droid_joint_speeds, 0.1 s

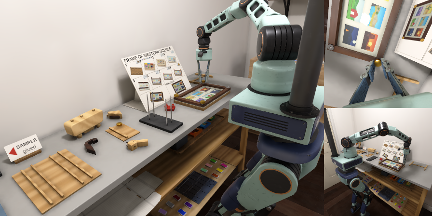R joints 59 68 44 64 -46 65 -138, 536 -393 66, 0 0 -100, 84 54 0, 23. Torso joints 385. Base. Camera -167 747 477, 63 -66 -41, -74 -66 -6

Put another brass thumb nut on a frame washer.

[-0.17, -0.07, -0.37, -0.12, 0.44, -0.03, 1.88, 1.00, 0.000, 0.000, 0.000, 0.00]
